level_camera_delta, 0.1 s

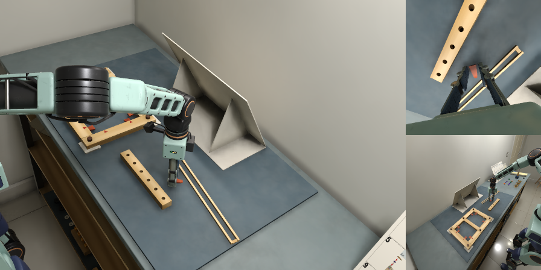R 8 945 827, 0 100 1, 10 -1 100, 30. Base. Camera 974, 7 68 73, 99 -10 0

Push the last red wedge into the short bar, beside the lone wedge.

R500501500499500500489
